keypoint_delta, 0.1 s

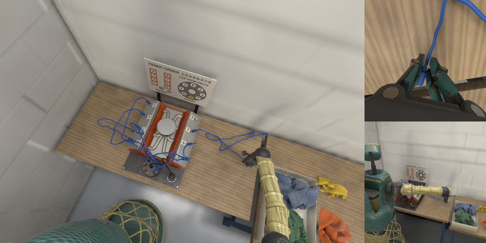R 532 1237 246, 0 100 1, 72 -1 70, 15. Base. Camera 1303, 6 91 40, 100 -6 0

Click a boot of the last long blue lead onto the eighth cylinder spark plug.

R492455512502500514484501488 B500500500
